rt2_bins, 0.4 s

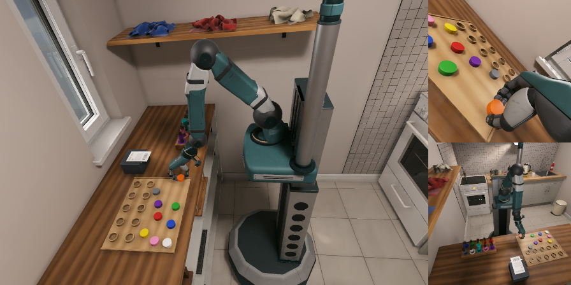R 458 85 56, 1 0 -100, 98 17 0, 29, tips 15 23 124, 21 67 125, 4 67 125. Base. Camera 118 817 870, 16 -76 -62, -99 -13 -10

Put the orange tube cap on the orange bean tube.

0 129 62 157 129 127 86 217 128 128 128 128 128 128 128 128 128 128 128 128
